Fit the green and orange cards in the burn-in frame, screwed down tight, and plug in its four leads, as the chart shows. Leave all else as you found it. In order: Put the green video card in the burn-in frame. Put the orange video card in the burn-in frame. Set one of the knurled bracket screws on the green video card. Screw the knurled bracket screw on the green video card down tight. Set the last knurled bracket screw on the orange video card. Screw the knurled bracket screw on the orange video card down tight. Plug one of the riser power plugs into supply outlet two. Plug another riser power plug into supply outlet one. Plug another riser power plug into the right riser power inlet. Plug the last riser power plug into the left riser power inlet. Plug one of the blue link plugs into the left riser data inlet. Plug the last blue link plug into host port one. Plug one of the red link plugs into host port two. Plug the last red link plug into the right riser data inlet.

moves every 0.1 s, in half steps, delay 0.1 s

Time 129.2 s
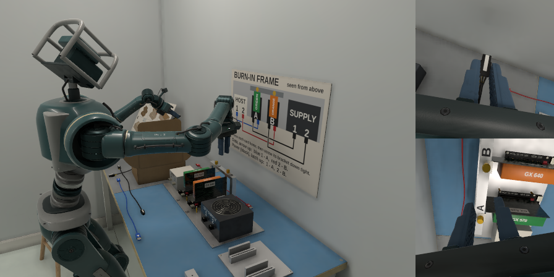C518 R516612543500600500430500428026e490575475 L453594657564559549561501421014e357605631

L465400492509488489500
L465400494509488489500e513472511
L465400494509490489500e519470510
L467400494511490489500
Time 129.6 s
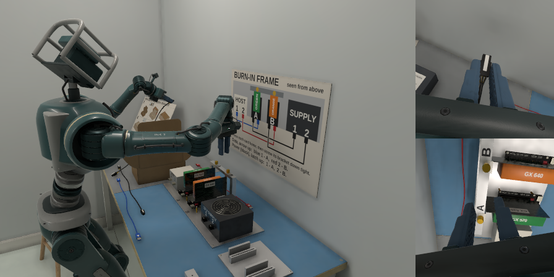C518 R516612543500600500430500428026e490575475 L445572655564550558567500426014e359598634

L469400493511490491500e510448515
L471398495511492491500e504438516
L472398497511496489500e494438515
L472398501511498489500e495438511
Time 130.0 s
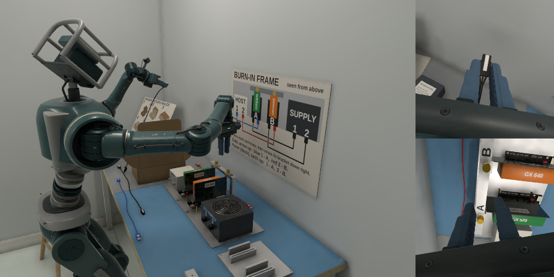C518 R516612543500600500430500428026e490575475 L439549654564540566572501430014e361586637

L472398501511500489500e505446506
L468396503511502489500
L464398506509504489500
L459404511509504491500
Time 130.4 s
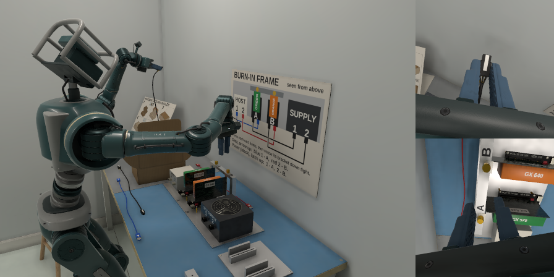C518 R516612543500600500430500428026e490575475 L432527655567530568571500430014e362575638

L453406513509506491500
L447408516509508491500
L447414516507510493500
L455430513506508495500
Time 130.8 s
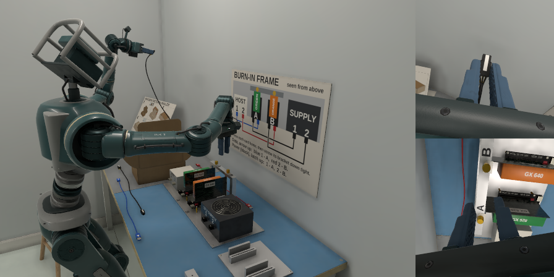C518 R516612543500600500430500428026e490575475 L421507658573522565567500425014e360566637

L469452509506506495500
L485476506
L494492503
hold
